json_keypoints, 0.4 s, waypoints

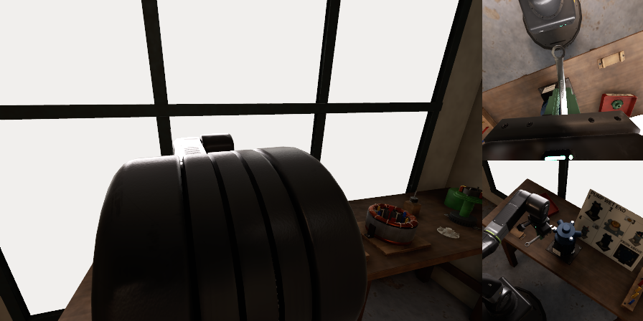R 380 4 1009, 0 1 -100, 14 99 1, 12. Base. Camera -77 -9 1350, 95 -9 -30, -10 -100 0
{"arm": {"points": [380.5, 2.6, 1129.0, 378.1, -12.5, 1008.9, 382.7, 19.6, 1009.1]}, "base": [0.0, 0.0, 0.000]}

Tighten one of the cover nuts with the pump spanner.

{"arm": {"points": [379.9, -6.1, 1097.2, 379.6, -16.4, 977.2, 381.2, 3.6, 977.2]}}
